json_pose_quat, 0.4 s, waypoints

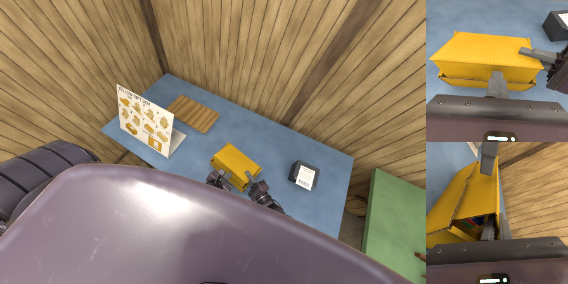R 391 -46 119, 67 72 -18, 35 -9 93, 7. L 346 35 135, 72 -27 -64, -36 -93 0, 0. Base. Camera 113 24 877, 44 18 -88, 38 -93 0
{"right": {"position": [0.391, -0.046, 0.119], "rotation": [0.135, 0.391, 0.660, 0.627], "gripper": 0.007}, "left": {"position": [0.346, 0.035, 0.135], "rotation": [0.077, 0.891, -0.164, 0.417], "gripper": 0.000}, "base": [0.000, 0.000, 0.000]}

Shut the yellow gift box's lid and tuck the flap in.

{"right": {"position": [0.389, -0.046, 0.117], "rotation": [0.135, 0.390, 0.663, 0.625], "gripper": 0.025}, "left": {"position": [0.396, 0.036, 0.147], "rotation": [0.065, 0.923, -0.173, 0.338]}}
